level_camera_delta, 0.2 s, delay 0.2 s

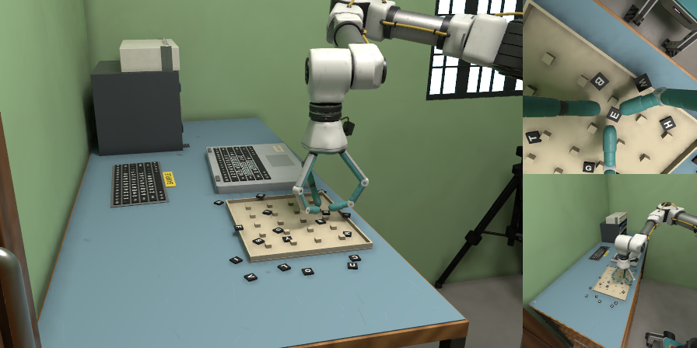R 117 409 911, 0 100 0, 31 0 -95, 24, tips 0 -18 168, 16 9 167, -16 9 168. Base. Camera 415, 0 33 95, 100 0 0

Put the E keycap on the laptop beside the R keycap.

R498513491500497500501t500500500i500500500m500500500 B500500500
